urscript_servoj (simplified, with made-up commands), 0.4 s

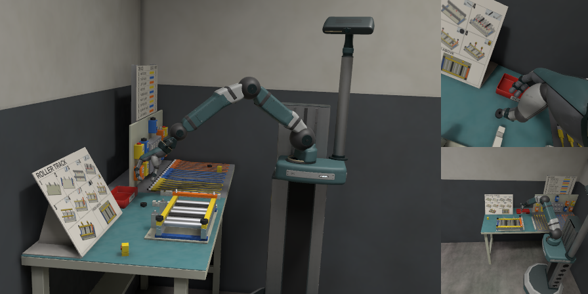R joints 66 44 85 10 32, 377 -624 123, 35 1 -94, -1 -100 -1, 38, tips 15 20 124, 24 73 126, 6 73 125. Torso joints 645. Base. Camera 2132 35 628, -96 -19 -19, -20 98 4
servoj([1.1447, 0.7653, 1.4810, 0.1819, 0.5586])
rq_move(155)
set_thumb([0.015, 0.020, 0.124])
set_index([0.024, 0.073, 0.126])
set_middle([0.006, 0.073, 0.125])
set_torso([0.645])
set_base([0.000, 0.000, 0.0000])

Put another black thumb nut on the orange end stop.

servoj([1.1364, 0.8643, 1.4493, 0.0992, 0.5698])
set_index([0.024, 0.072, 0.126])
set_base([0.000, 0.000, -0.0003])
